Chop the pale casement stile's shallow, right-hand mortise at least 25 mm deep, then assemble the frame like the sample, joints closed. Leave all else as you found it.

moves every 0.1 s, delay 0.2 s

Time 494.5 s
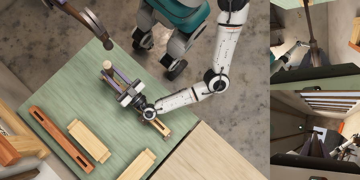C577 R449662349568467435522594474034e424690464 L470731322430478568430499428034e582721304

R488578505514500514500
R501500500500500497500
R507465497497501494500
R510445496493500491500 L501506499
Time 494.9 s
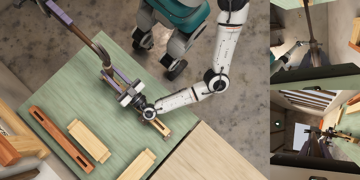C577 R443696350572498431498600495036e424691465 L470731322430479568430499428034e582720304

R512414497484500484500
R512407498480500480500e498498494
R505451499488499489500e498497495 L501505500
R496519500503499503500e500499500
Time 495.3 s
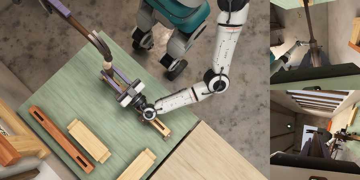C577 R447674349570480432512598484034e424690466 L470731322430479568430499428034e582721304

R485597502520500520500e501497506
R479636505527501528500e500498502
R489578504514501514500e501503501
R501498500501501498500e501501503 L501506500
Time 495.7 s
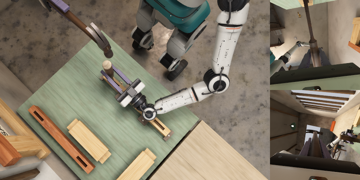C577 R444690349572499431498600497034e423687465 L470731322430479568430499428034e582721304

R502451495502501497500e497486502
R499427494503500497500e494476498
R498442497500500497500e495481496
R499479500e498495497 L501505500
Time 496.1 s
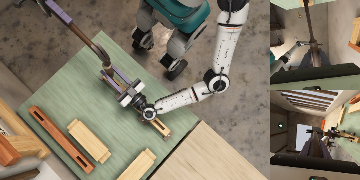C577 R443684349572498431500600498034e423684465 L470731322430479568430499428034e582720304

Re500502499
hold
R503490499494500495500 L501506500
R514464498482500485500
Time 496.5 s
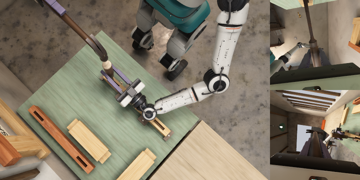C577 R442676349572500431500600500034e422682465 L470731322430479568430499428034e582720304

R521444499472500477500
R512472501 L501505500
R499524501501500502500
R487595503520500521500
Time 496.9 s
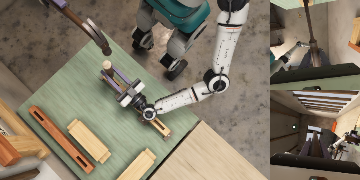C577 R448662348569472434518596478034e424688464 L470731322430479568430499428034e582720304

R480635507528501528500 L501506500
R488578506515500514500
R501498500499500497500
R507463497496501494500
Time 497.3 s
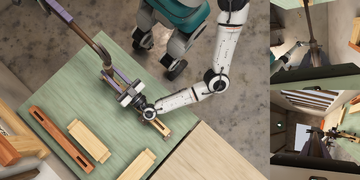C577 R444695350572504431494600499035e424688466 L470732322430480568431500428035e582720304

R509442496491501491500 L500502499
R512414496484500485500 L500503500
R512409497481500480500e498499494 L500504501
R506451499489500488500e499500497
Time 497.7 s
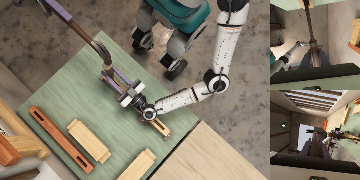C577 R445684349572490431504599490034e424689466 L470732322430479568430500428034e582721304

R496518501503500503500e500500501
R485597503520500520500
R479636506527500528500
R489578505514500514500
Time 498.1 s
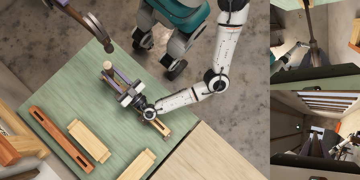C577 R448667349570476433515597480034e424688465 L470732322430479568430499428034e582721304

R501497500500500499500
R501450496502501497500
R498426494503500496500
R499442497500500497500
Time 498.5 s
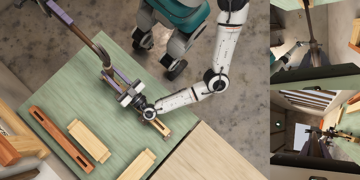C577 R443695350572500431497600497034e424689465 L470732322430479568430499428034e582721304

R500480500
L500505500
R499495499496500496500
R501497499495500495500
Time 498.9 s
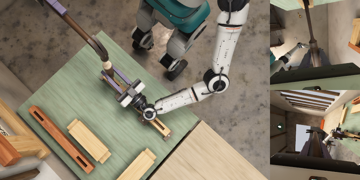C577 R443676349572503431498600503034e422683464 L470732322430479568430499428034e582721304

hold
R500497500
hold
R500497500497500497500
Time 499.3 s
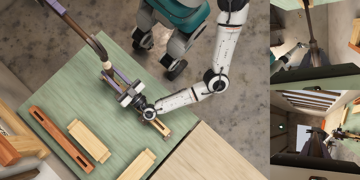C577 R443675349572500431500600501034e422683465 L470732322430479568430500428034e582721304

L500506500
L500507500
L500508500497500498500
L500510501494500495500
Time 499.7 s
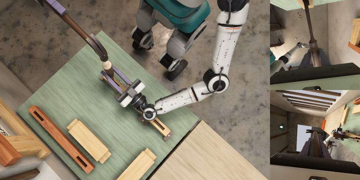C577 R443675349572500431500600500034e422683465 L470732322430479568430500428034e582721304

L501511500492499492500
L501512499491499491500
L501512498493500493500
L501511499496500496500
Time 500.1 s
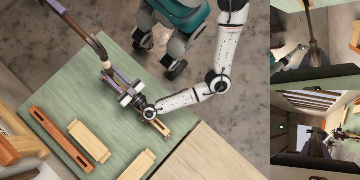C577 R443675349572500431500600500034e422683465 L469733322429486569430499428035e584719302

hold
hold
R500498499497500497500 L501499499499500499500
L501497499498500498500
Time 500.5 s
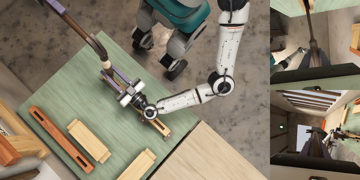C577 R443675349572500431500600500034e422683465 L469733322429493570430499428035e585716301

L501493500
L500490501
L498492502501500502500
L497496503502501503500
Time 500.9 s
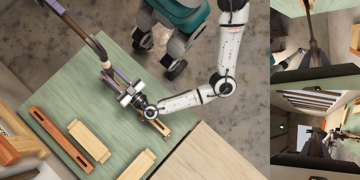C577 R443675348572500431501600500034e423684465 L470732322428496570430499428034e586715300

L498501503502501502500
L500503501
hold
hold
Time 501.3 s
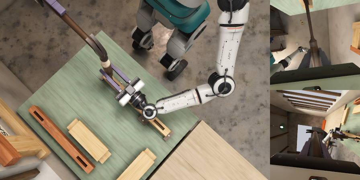C577 R443675349572500431500600500034e423684465 L469731323429492570430499429034e585716300

hold
L499502501
L499503502
L499504503
L499504502
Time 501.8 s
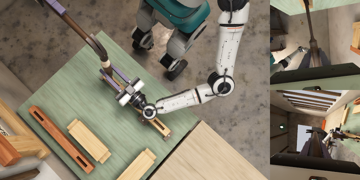C577 R443675349572500431500600500034e423684465 L469731323429492570430499429034e585716300

L500505501
hold
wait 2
L500496501
L500493501
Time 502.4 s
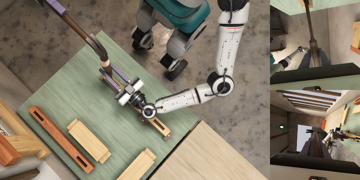C577 R443675349572500431500600500034e423684465 L468731324429492570430499429034e584716300

L500492500502501501500
L500496500503501502500
L500500500
L500502500501500501500
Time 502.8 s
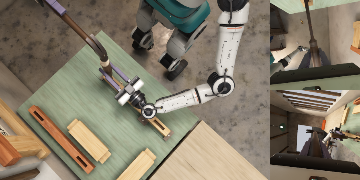C577 R443675349572500431500600500034e423684465 L468729324430490571429500430034e584716300

L501501500
hold
hold
L500500501
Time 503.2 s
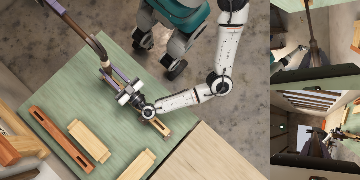C577 R443675349572500431500600500034e423684465 L468730324430489571429500430034e583717301

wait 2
L500500500
L501502500
L501504500
L500504500
L500505500
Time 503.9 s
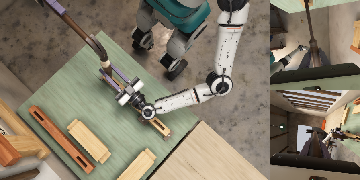C577 R443675349572500431500600500034e423684465 L468730323430488571429500430034e583717301

L500506500
hold
hold
R511462501482500485500
R519435503471500476500
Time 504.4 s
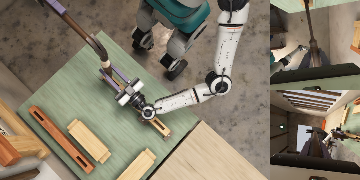C577 R443675349572500431500600500034e423684465 L468730323430488571429500430034e583717301

R511464504 L501505500
R498523502502500502500
R485594503519500521500
R478634507527500529500e499491504
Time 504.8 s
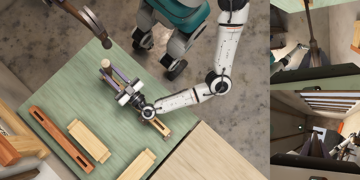C577 R448662350569470434519595477034e424690466 L468730323430488571429499430034e583717301

R487577505515500514500e499495501 L500505500
R501499500502501500500e501499504
R508466497499501496500
R509446496493501492500
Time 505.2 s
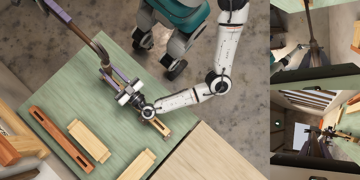C577 R442695352573501432496600497038e424689466 L468730324430488571429500430034e583717301

R512415496484500484500
R513407497480500480500
R506451499489499488500
R496518501503499502500
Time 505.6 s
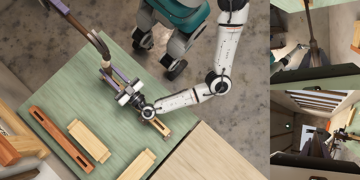C577 R446673350571483431509599486034e424689467 L468730323430488571429500430034e583717301

R485596502519500520500e500493506
R479636506527501529500
R487578505515501514500
R499499500501501498500
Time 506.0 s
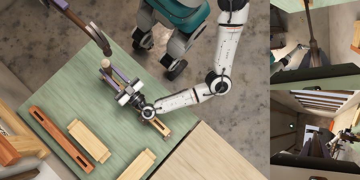C577 R444688351572502431496600499034e424687466 L468730323430488571429500430034e583717301

R501452495501501496500
R498431495502500496500 L501506499
R498442498
R499479499499500498500 L501505500
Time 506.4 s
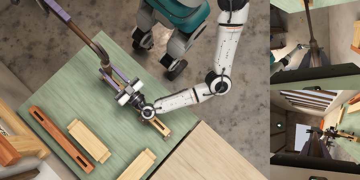C577 R442683350572500431499600499034e423685465 L468730323430488571429500430034e582717301

R499496499
hold
R503490500494500494500
R512464498481500484500
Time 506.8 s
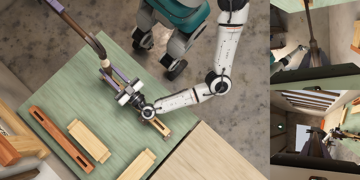C577 R442674350572502431498600502034e423683465 L468730323430488571429500430034e583717301

R519443497471500476500
R511471499483500485500e503514498
R499524502502499502500e500497504
R486595504520500521500e500492508
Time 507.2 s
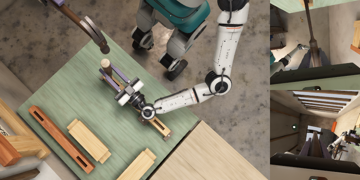C577 R446661349569472433518596478034e424690464 L468730324430488571429499430034e583717301

R480635507527501529500e500496504
R488577505515501514500e500501500
R501500500500500498500e501502501 L501506499
R507466497497500495500e500496503
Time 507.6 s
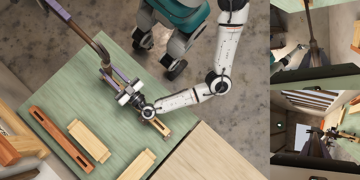C577 R442693351572504431494600499035e424687466 L468730324430488571429500430035e583717301

R509445496493500491500e499495502
R512414496485500485500e499499498
R512407496481500481500e500506494 L501505500
R505451499489500489500e500505495
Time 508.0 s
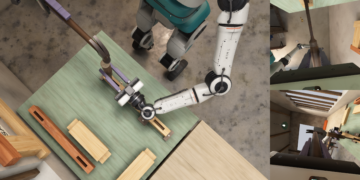C577 R445678350572487431507599488034e424688466 L468730323430487571429500430034e582718301

R496518501503499502500
R486597503520500520500
R480636506527501528500
R488578505514501514500
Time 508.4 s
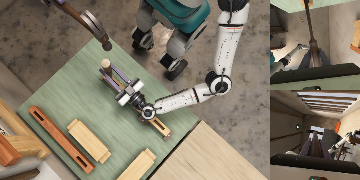C577 R447665350571477433514597481034e424688465 L468730323430487571429499430034e583718301

R500499500501500498500
R501452496502500496500
R498430495502500496500e493475496 L501505499
R499443497e495480497
